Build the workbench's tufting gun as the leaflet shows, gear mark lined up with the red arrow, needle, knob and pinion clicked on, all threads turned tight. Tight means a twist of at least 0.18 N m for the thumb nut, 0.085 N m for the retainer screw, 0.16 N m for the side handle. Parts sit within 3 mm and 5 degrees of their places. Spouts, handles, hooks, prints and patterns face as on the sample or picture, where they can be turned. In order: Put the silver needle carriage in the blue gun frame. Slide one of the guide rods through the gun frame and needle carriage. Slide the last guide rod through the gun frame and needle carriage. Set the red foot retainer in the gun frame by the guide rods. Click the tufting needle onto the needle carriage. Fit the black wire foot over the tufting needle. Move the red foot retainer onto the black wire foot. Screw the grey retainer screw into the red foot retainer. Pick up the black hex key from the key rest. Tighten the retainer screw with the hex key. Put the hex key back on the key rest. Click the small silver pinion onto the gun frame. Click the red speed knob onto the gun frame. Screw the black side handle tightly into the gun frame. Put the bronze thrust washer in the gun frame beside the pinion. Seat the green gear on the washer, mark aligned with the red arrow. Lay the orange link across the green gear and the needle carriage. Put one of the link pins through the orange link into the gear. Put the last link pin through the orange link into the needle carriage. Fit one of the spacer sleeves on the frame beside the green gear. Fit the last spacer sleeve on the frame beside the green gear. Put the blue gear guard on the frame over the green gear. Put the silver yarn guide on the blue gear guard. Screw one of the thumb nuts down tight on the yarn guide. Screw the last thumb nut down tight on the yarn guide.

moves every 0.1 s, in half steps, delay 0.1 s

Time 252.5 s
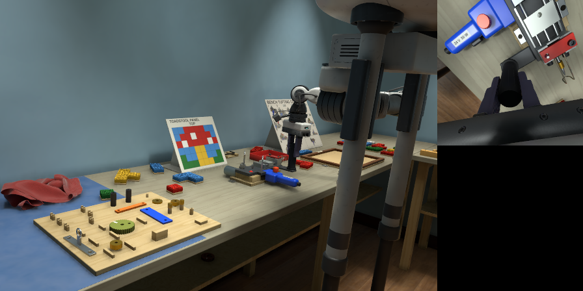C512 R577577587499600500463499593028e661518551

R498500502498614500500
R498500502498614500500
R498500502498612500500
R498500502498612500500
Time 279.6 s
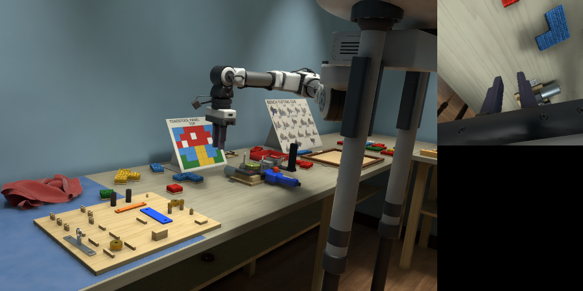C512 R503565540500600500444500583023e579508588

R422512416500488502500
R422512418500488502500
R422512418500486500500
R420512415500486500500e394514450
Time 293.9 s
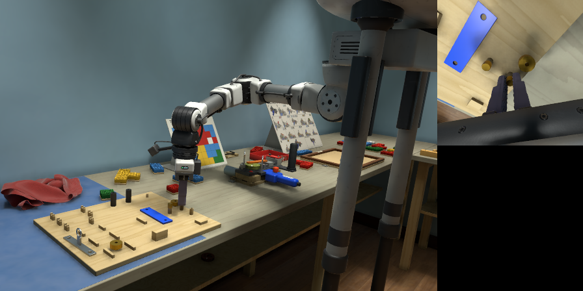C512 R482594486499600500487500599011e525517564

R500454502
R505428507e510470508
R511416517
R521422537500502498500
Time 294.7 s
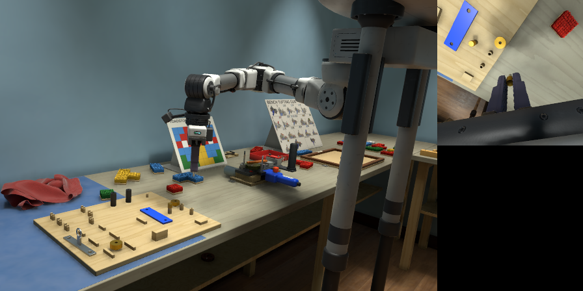C512 R490572500499600500489500599011e537506574

R556486600500506498500
R556486600502506500500e623500545
R556486600
R556484600500504498500
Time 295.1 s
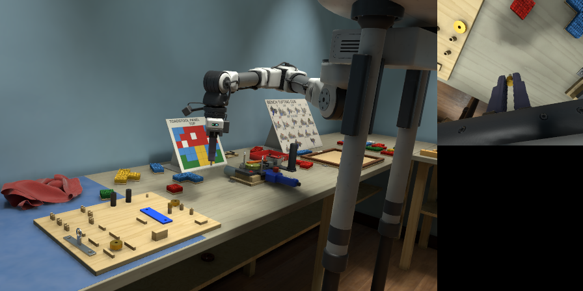C512 R501569520499600500494500600011e561505585

R556484600500506498500
R556486600500506500500
R554486600500506500500
R554484600500506500500
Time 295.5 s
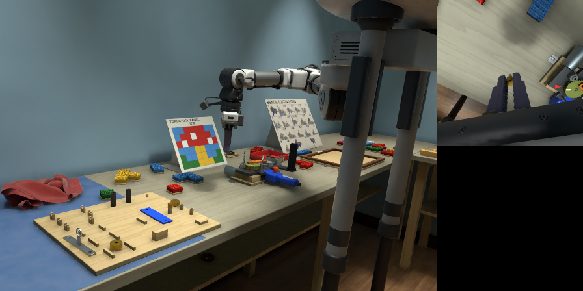C512 R513566541499600500497500600011e588505588

R554484600
R556484600500504498500
R554486600500506498500
R553492595502506500500
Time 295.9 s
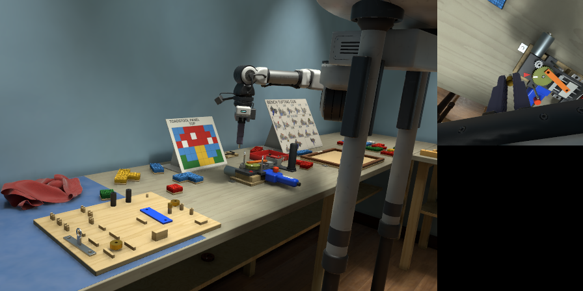C512 R525563561499600500501500600011e610505585

R548500588502506500500
R538522570
R528544551e531532490
R514560530
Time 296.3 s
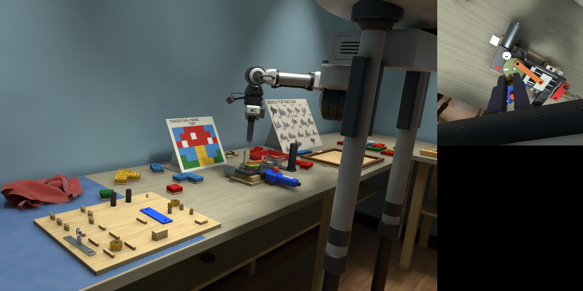C512 R534565577499600500504500600011e624507580

R505562513500502500500
R502550502
R500532500
R500514500
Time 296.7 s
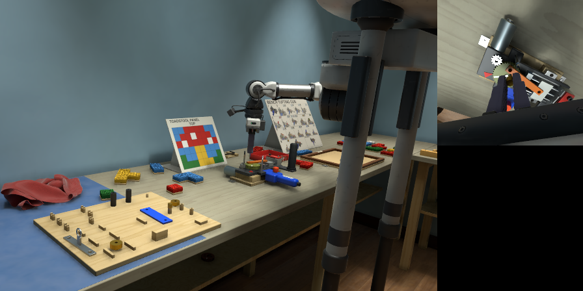C512 R535576580500600500505500600011e626513580

R500504500
hold
hold
R500510500
R498520500
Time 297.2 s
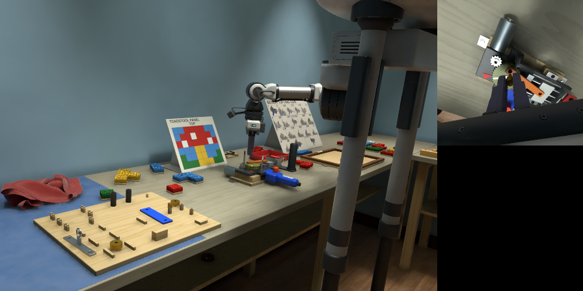C512 R535577580499600500505500600011e626514580

R498526500
R500524500
R500520500
R500516500
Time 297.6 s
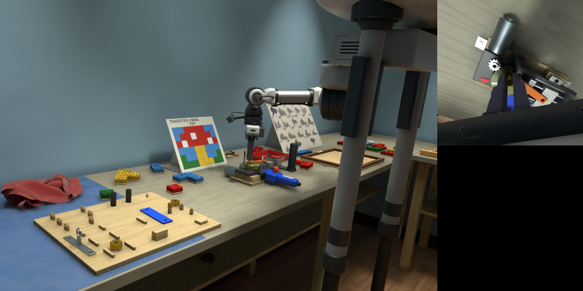C512 R535582580499600500505500600011e626516580

R500510500
hold
hold
hold
R500500500500500500510
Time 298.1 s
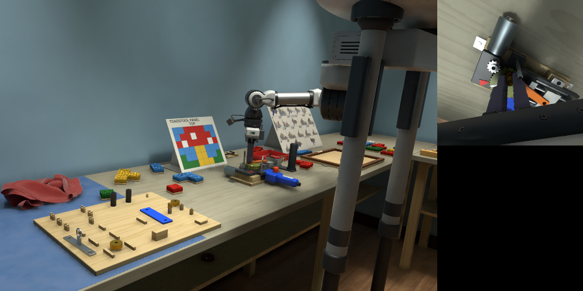C512 R535584580499600500505500600011e626517580

R500500500500500500509
hold
hold
hold
hold
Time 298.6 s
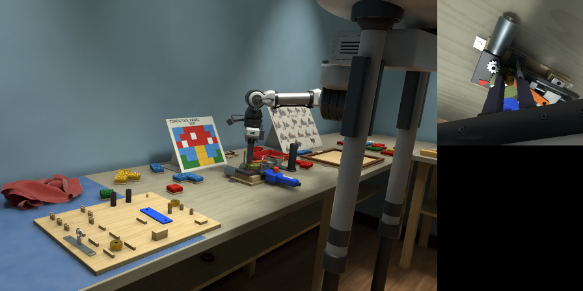C512 R535584580499600500505500600020e626517580

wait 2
R500480500
R500456500
R500428498
R497414493
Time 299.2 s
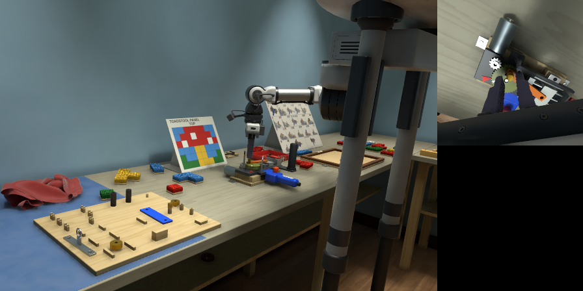C512 R535578580499600500505500600020e626515580

R489416483
R481434467500500500507
R469462446e460484514
R458484428
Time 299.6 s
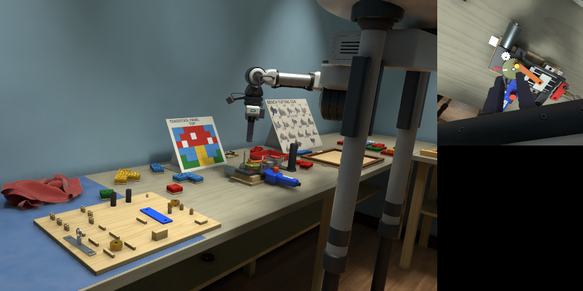C512 R532563576499600501505499600020e624507580

R450502411
R445512404
R443516404
R443514404
